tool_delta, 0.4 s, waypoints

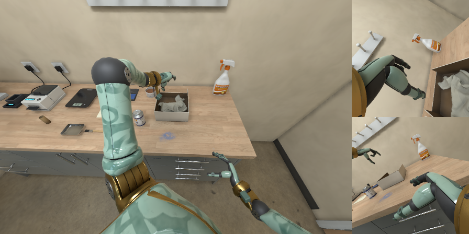R 157 521 178, -87 26 41, 43 0 90, 81, tips 13 -10 103, 18 87 105, 3 89 105. L -36 361 540, 10 85 52, -70 43 -57, 48, tips 12 2 104, 13 -80 105, 5 -37 63. Camera 601, 0 76 65, 100 0 0

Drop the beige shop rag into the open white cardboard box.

done
